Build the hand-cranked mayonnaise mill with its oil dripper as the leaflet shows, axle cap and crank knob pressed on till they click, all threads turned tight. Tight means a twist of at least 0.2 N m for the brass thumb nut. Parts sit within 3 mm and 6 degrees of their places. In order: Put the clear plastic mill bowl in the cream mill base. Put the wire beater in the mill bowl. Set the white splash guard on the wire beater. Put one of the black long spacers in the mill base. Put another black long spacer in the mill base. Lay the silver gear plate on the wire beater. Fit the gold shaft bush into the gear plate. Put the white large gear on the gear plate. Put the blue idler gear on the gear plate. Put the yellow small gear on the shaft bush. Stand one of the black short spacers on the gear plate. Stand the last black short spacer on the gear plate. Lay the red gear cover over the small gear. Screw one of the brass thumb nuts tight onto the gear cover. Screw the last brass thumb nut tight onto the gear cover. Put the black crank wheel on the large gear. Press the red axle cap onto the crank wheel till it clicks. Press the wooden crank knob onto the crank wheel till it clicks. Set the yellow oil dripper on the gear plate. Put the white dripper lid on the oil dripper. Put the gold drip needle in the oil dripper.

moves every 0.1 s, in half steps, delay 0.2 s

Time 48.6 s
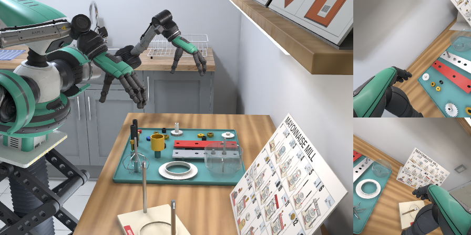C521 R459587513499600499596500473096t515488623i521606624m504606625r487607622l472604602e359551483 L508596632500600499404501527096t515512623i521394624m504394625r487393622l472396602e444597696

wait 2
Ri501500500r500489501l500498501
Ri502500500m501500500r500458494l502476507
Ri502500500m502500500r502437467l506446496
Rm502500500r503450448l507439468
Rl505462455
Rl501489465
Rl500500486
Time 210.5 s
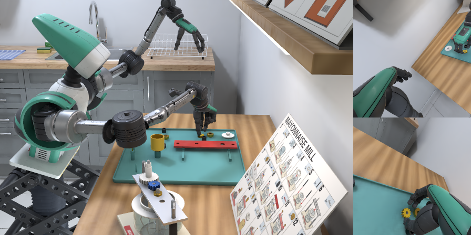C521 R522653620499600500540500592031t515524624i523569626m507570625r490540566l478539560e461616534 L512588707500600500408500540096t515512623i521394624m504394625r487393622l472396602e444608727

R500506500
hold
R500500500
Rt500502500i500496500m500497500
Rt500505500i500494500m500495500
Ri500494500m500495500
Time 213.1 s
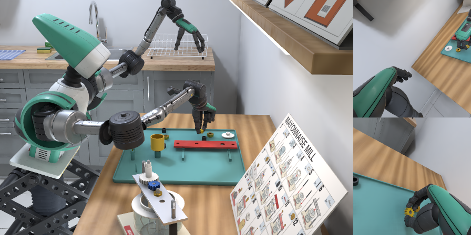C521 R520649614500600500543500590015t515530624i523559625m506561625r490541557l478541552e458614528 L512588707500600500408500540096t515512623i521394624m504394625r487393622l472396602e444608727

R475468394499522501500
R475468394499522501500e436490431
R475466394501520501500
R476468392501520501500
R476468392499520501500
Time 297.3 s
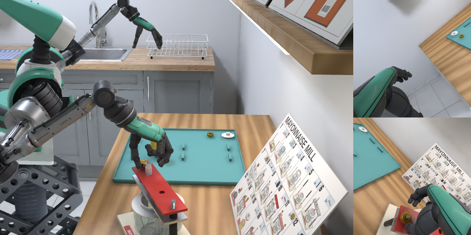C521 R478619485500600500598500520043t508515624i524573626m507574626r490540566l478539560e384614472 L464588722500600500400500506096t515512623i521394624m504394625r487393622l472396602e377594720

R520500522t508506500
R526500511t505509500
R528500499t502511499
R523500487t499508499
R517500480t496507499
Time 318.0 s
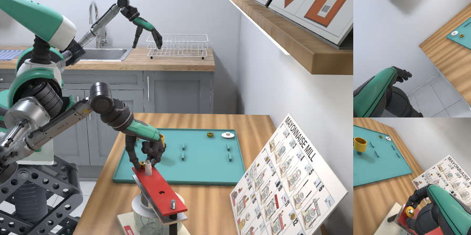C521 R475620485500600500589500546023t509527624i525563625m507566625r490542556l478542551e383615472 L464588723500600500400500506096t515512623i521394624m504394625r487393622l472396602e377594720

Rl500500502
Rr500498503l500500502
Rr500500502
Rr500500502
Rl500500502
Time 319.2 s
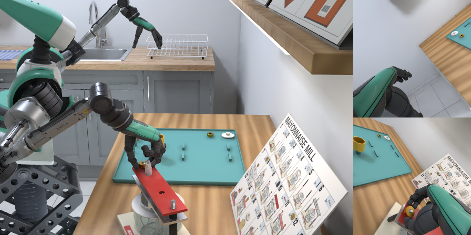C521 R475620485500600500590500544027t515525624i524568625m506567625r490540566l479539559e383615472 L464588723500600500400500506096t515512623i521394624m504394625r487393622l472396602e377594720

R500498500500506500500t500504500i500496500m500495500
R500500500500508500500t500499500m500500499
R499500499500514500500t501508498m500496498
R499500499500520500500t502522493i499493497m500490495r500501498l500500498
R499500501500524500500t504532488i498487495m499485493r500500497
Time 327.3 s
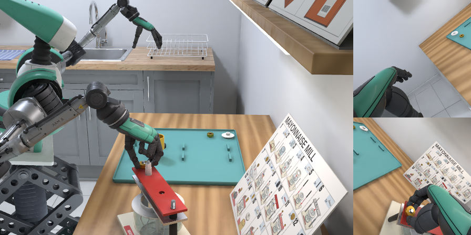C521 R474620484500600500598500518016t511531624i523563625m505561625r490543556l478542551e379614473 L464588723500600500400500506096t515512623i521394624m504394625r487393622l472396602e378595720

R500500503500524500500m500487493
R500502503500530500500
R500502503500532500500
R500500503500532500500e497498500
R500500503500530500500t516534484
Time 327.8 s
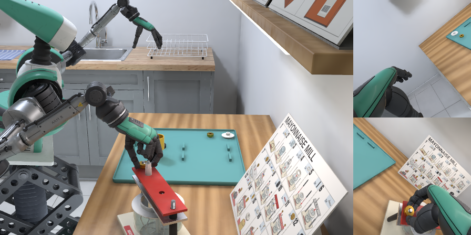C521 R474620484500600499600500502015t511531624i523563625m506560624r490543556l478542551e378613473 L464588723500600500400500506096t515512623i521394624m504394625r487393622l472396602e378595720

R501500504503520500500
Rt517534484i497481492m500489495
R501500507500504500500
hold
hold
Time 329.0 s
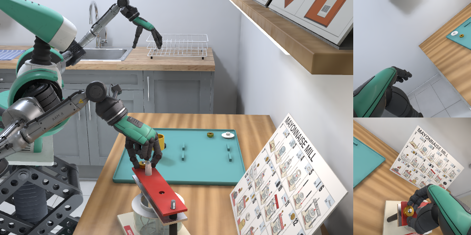C521 R475620484500600500599500484017t509530624i523566625m506559624r490543556l478542551e378613473 L464588723500600500400500506096t515512623i521394624m504394625r487393622l472396602e378595720

Rt505490501i500507500m501512501r500499502
Rt506490501i500505500m501512501r500498506l501498505
Rt506493501i501501500m500506501r500499504l501499504
Rm500500501r500499506l501498504
Rt503498500r500499505l500500504
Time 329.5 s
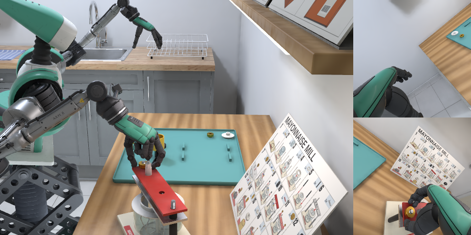C521 R475620485500600500599500485037t514520624i523572625m507573625r490541560l478540554e378613473 L464588723500600500400500506096t515512623i521394624m504394625r487393622l472396602e378595720

Rt502499500
Rt500501500
Rt499508499i499497500m499497499
R499498499t499515498i499494499m499494498r500500497l501500498
R500482500t500517496i499492498m499493497
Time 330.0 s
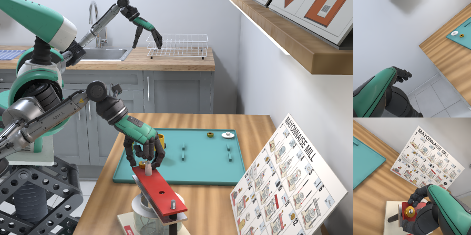C521 R475620485500600500599500485038t517519624i524571625m507571625r490540565l478539559e378613472 L464588723500600500400500506096t515512623i521394624m504394625r487393622l472396602e378595720

R503466506t499496501i500503500m500503501r500500501l501500501
R514472533500496500500t498492501r500500502l500500502
R523490552r500500502e539486492
R518500541500496500500t499497500r500500501
hold
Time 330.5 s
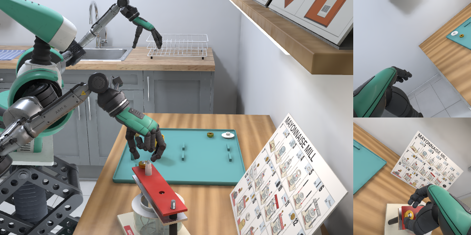C521 R475616487500600500599500486030t516525624i523570625m506570625r490540565l479539559e381611471 L464588723500600500400500506096t515512623i521394624m504394625r487393622l472396602e378595720

hold
R499500499
hold
hold
R501498504
R506500513
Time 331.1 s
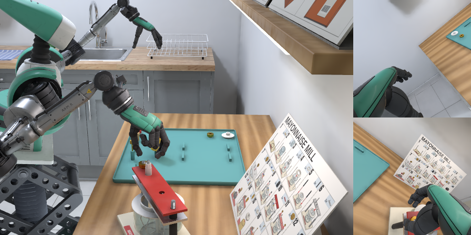C521 R478616492500600500599500487035t515522624i523571625m506571625r490540566l479539559e384610471 L464588723500600500400500506096t515512623i521394624m504394625r487393622l472396602e377594720

R520510546501496501500
R534520583501492501500
R541528603500490500500
R543528604500490500500
R541528603500490500500
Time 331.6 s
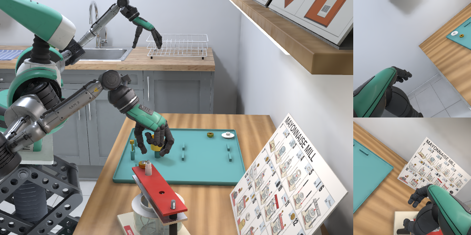C521 R481618501500600500599500490035t515522624i523571625m506571625r490540566l479539559e389607470 L464588723500600500400500506096t515512623i521394624m504394625r487393622l472396602e377594720

R543526601500490500500
R541528603501490499500
R541528603501490499500
R541528603501492499500
R543526601501492499500
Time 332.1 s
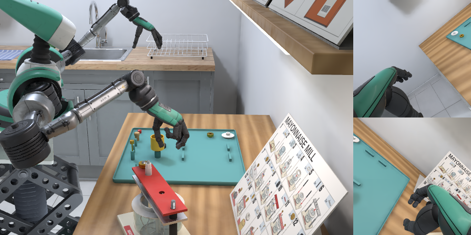C521 R493625527500600500600500498035t515522624i523571625m506571625r490540566l479539559e409599470 L464588723500600500400500506096t515512623i521394624m504394625r487393622l472396602e377594720

R543526601500490500500
R543528601500490500500e592478549
R543528601501490499500e587476559
R541524600501490499500e582478564
R541526600501490499500
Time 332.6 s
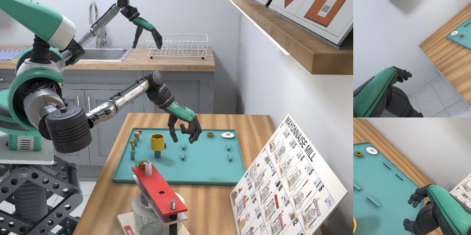C521 R504633553499600500600501507035t515522624i523571625m506571625r490540566l479539559e433593480 L464588723500600500400500506096t515512623i521394624m504394625r487393622l472396602e377594720

R543526601500492497500
R543526601500492497500
R543526601501490499500
R544526600501490499500e555498588
R544526600501492499500
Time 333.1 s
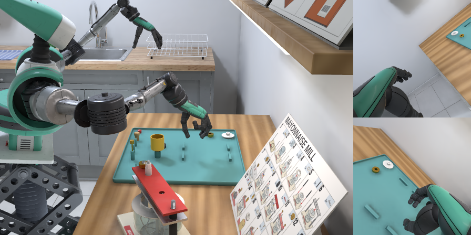C521 R514640580499600499599501515035t515522624i523571625m506571625r490540566l479539559e453590498 L464588723500600500400500506096t515512623i521394624m504394625r487393622l472396602e377594720

R544524600500492497500
R544524600501490499500
R540522593501490499500
R535520581501492499500
R528514561e511506566
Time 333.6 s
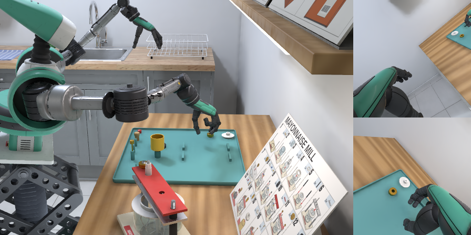C521 R525647606499600500597501523035t515522624i523571625m506571625r490540566l479539559e465592523 L464588723500600500400500506096t515512623i521394624m504394625r487393622l472396602e377594720

R520510541500498497500
R513502521
hold
hold
hold
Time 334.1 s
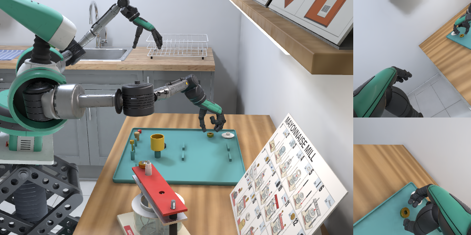C521 R532651620499600499596501527035t515522624i523571625m506571625r490540566l479539559e468594538 L464588723500600500400500506096t515512623i521394624m504394625r487393622l472396602e377594720

hold
hold
R499510501500498500500
R496522504
R494528503
R496524501
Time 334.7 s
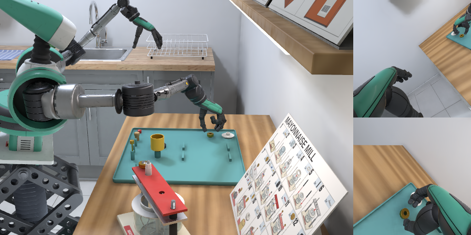C521 R532651620500600500596500528035t515522624i523571625m506571625r490540566l479539559e468594538 L464588723500600500400500506096t515512623i521394624m504394625r487393622l472396602e377594720

R500514500
hold
R500500500
hold
Rt500502501i500498501m500497500
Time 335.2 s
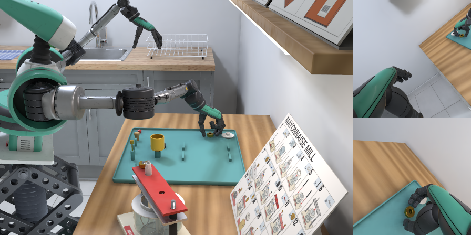C521 R531656621500600500596500528035t515522624i523571625m506571625r490540566l479539559e468596539 L464588723500600500400500506096t515512623i521394624m504394625r487393622l472396602e377594720

Rt500504501i500496501m500495500
Rt500505500i500495500m500495500
Rt500506500i500493500m500495500
Rt500505500i500493500m500495500
Rt500504500i500494500m500495500
Rt500501499i500497499m500499499
Rt501508498i500496498m500497498r500500499
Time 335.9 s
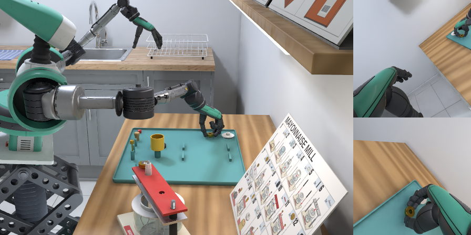C521 R531656621500600500596500528022t515528625i523564626m506565626r490540566l479539559e468596539 L464588723500600500400500506096t515512623i521394624m504394625r487393622l472396602e377594720

Rt501515496i499494498m500494497r500500497l500500498
Rt502519494i499492497m500492497l501500497
Rr500500497
Ri499491497m500491497r500500497l501501498
Rt501516495r500500497l501500498
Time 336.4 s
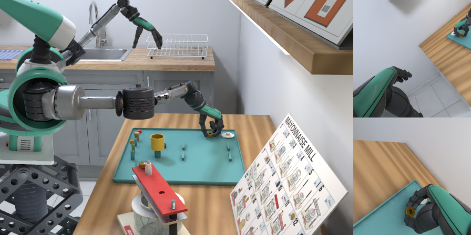C521 R531656621500600500596500528019t515530624i524562625m506564625r490540564l479539557e468596539 L464588723500600500400500506096t515512623i521394624m504394625r487393622l472396602e377594720

Rr500500497l500500498
hold
Rr500501497l500500498
hold
Rl500501498
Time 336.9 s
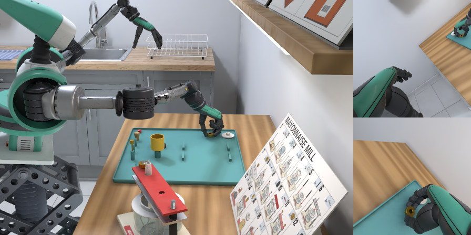C521 R531656621500600500596500528018t515530624i525562625m507564625r490540559l479540554e468596539 L464588723500600500400500506096t515512623i521394624m504394625r487393622l472396602e377594720

hold
R499498499t502516495r499501499l500501499
hold
hold
R499498501m499491496r500501499l500501499
R500488500
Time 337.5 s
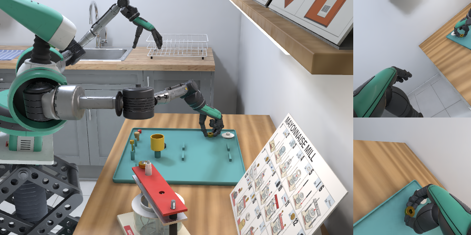C521 R531656621500600500596500528018t515530624i525562625m507564625r490542557l478541552e468596538 L464588723500600500400500506096t515512623i521394624m504394625r487393622l472396602e377594720

R499468499
R496458477
R489460446e493478444
R483470413e484482410
R479472395500498500500e476484398
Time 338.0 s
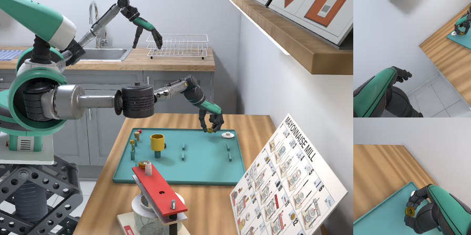C521 R531651620500600500596500528018t516530624i524562625m506563625r490542556l478542551e468594537 L464588723500600500400500506096t515512623i521394624m504394625r487393622l472396602e377594720

R475478388e466492391
R476476387e458492393
R476478387500498503500e453494403
R478474388
R476474387
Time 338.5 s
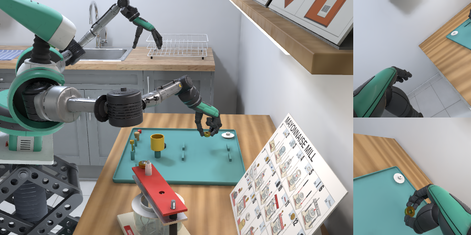C521 R525644592501600500596499529018t516530624i524562625m506563625r490542556l478542551e461591512 L464588723500600500400500506096t515512623i521394624m504394625r487393622l472396602e377594720

R477476384500498500500
R478476386
R478476386499498501500
R476476387499498501500
R478476386
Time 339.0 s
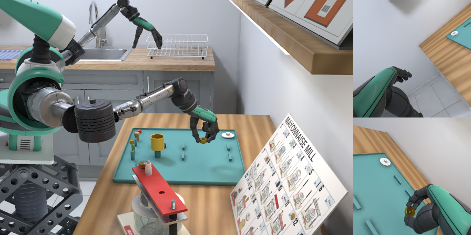C521 R520638566501600501595499530018t516530624i524562625m506563625r490542556l478542551e445592489 L464588723500600500400500506096t515512623i521394624m504394625r487393622l472396602e377594720

R479476387
R478476386499498501500
R476476387
R478476388500498500500
R478476388e435516478
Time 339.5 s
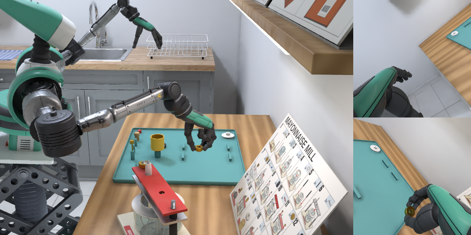C521 R514632537500600500595500532018t516530624i524562625m506563625r490542556l478542551e425595476 L464588723500600500400500506096t515512623i521394624m504394625r487393622l472396602e377594720

R479476387e446518484
R476476387500498503500e451518487
R479474387t500517495i498491498r500501500e457512491
R476476387e464510492
R476476387e472512496
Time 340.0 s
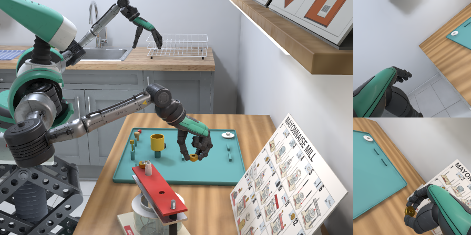C521 R507626505500600501594500533018t516530624i524562625m506563625r490542556l478542551e409599470 L464588723500600500400500506096t515512623i521394624m504394625r487393622l472396602e378595720

R478476388497498500500
R479476387
R479476387
R476476387
R476476387500498500500
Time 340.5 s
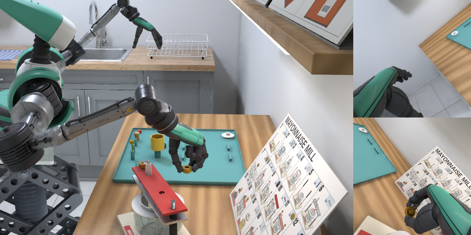C521 R502620479500600500594500535018t515530624i524561626m506563625r490543556l478542551e402601469 L464588723500600500400500506096t515512623i521394624m504394625r487393622l472396602e377594720

R476478387
R479480393
R481484401
R486490419
R489498440
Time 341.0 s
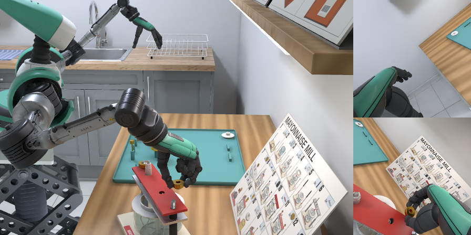C521 R495614448500600501593500536018t515530624i524561626m506563625r490543556l478542551e405599470 L464588723500600500400500506096t515512623i521394624m504394625r487393622l472396602e377594720

R494500463
R497500484499498501500
hold
R501498501497500500500
hold
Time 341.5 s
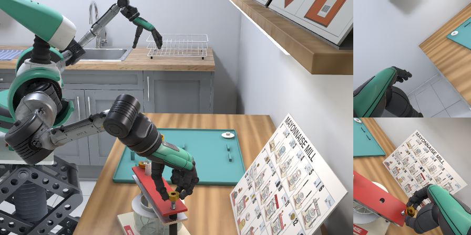C521 R493614437499600501593500537018t515530624i524561626m506563625r490543556l478542551e411597471 L464588723500600500400500506096t515512623i521394624m504394625r487393622l472396602e377594720

R500500500
hold
hold
R500506503501500501500
R500512506504500502500
R498516504
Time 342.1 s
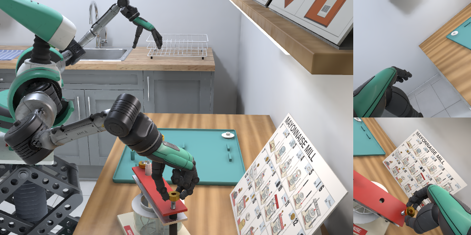C521 R493614437500600500593500536018t515530624i524561626m506563625r490543556l478542551e410597471 L464588723500600500400500506096t515512623i521394624m504394625r487393622l472396602e377594720

R499514501t502517495i498491497m500492497
hold
hold
hold
R499506499
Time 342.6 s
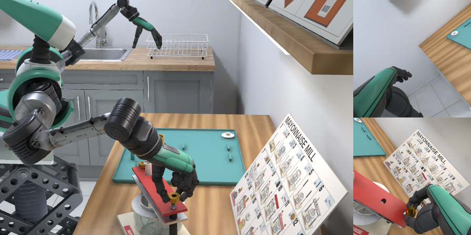C521 R493616438499600502593500536017t514530624i524560625m506564625r490543556l478542551e410597470 L464588723500600500400500506096t515512623i521394624m504394625r487393622l472396602e377594720

R499504499
R501504499t504517495m500491497
R503504497
R503504500
R500504503
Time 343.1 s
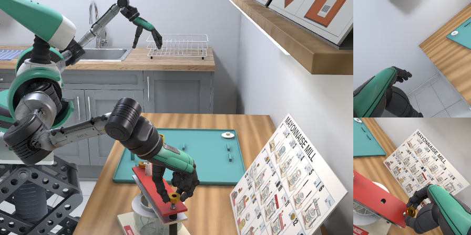C521 R493616438499600502593500536018t515530624i524560625m506563625r490543556l478542551e410597470 L464588723500600500400500506096t515512623i521394624m504394625r487393622l472396602e377594720

R498504504
R497504503
R494504500
R496502498
R497500497
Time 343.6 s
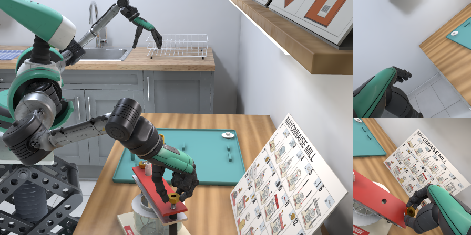C521 R493616438499600502593500536018t516529624i524561626m506563625r490543556l478542551e409597470 L464588723500600500400500506096t515512623i521394624m504394625r487393622l472396602e377594720

R500498494
hold
R503500497
R504500499
hold
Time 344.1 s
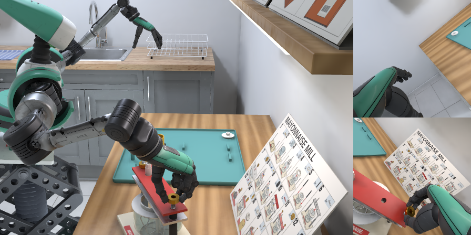C521 R493616438499600502593500537018t517530624i524561626m506563625r490543556l478542551e410597470 L464588723500600500400500506096t515512623i521394624m504394625r487393622l472396602e377594720

R501500501t499517495m500493497
R499500501
R499502501
R500504500
hold
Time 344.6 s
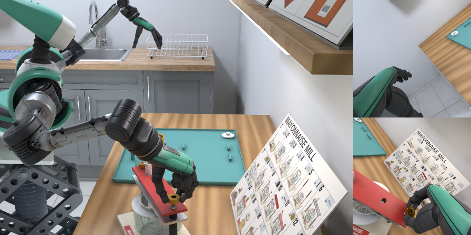C521 R493617438499600502593500536018t516530624i524561626m506563625r490543556l478542551e410597470 L464588723500600500400500506096t515512623i521394624m504394625r487393622l472396602e377594720

hold
hold
hold
R500508500
R500514500
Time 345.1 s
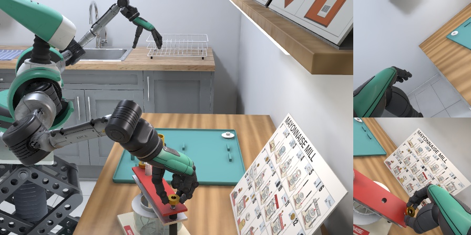C521 R493617438499600502593500536018t516530624i524561626m506563625r490543556l478542551e409597470 L464588723500600500400500506096t515512623i521394624m504394625r487393622l472396602e377594720

R500512497e501508499
hold
R501504499
hold
R500502497
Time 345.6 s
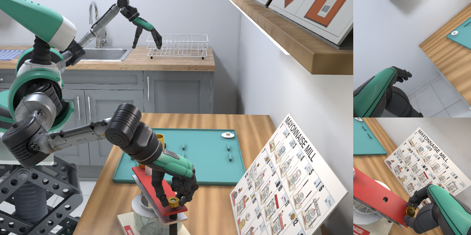C521 R493619438499600502593500537018t516529624i524561626m506563625r490543556l478542551e409598470 L464588723500600500400500506096t515512623i521394624m504394625r487393622l472396602e378595720

R500502497501508501500
R500502497501542501500
R499502499501582501500e435524491
R496502498500604500500
R496504498501608499500
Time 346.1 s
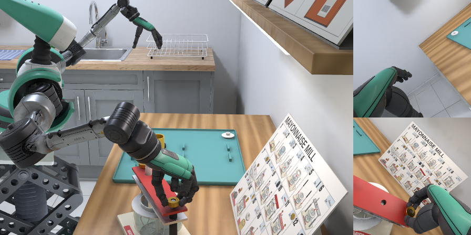C521 R493619438498600502598501518018t516529624i524561626m506563625r490543556l478542551e406599470 L464588723500600500400500506096t515512623i521394624m504394625r487393622l472396602e378595720

R497504500500608500500e472500498
R497504500501608501500
R497504500501608501500
R496504501501610501500
R496504501501610501500
